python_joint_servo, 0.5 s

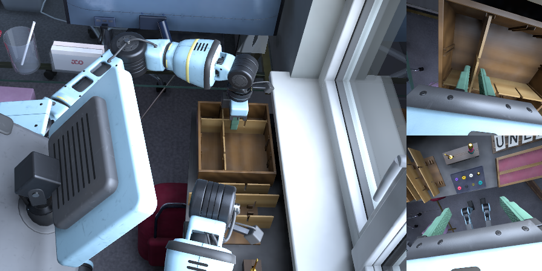R joints 149 17 -70 88 109 -115 78, 495 -63 259, 0 0 -100, 0 -100 0, 110. L joints 138 59 -95 76 94 -94 18, 601 456 56, 0 0 -100, 1 -100 0, 21. Torso joints 197. Base. Camera 422 -515 1228, 6 61 -79, 100 -1 7
right.servo_j([2.593, 0.305, -1.229, 1.531, 1.902, -2.006, 1.355])
right.gripper.move(0.110)
left.servo_j([2.415, 1.024, -1.653, 1.335, 1.635, -1.642, 0.318])
left.gripper.move(0.021)
torso.move(0.197)
base.move(0.000, 0.000, 0.000)

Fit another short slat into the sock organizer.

left.servo_j([2.460, 1.014, -1.624, 1.318, 1.642, -1.713, 0.313])
